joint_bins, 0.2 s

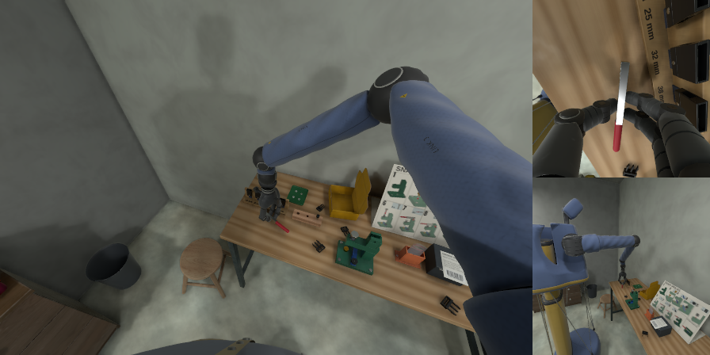R joints 95 -3 -132 88 -53 9 -149, 695 110 53, -5 -8 -100, 87 -49 0, 6, tips 0 -15 176, 15 14 178, -15 13 178. Torso joints 859. Base. Camera 139 15 878, 69 15 -70, 20 -98 0

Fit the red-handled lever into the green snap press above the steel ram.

128 131 130 131 127 124 137 0 128 128 128 128 128 128 128 128 128 128 128 128 128
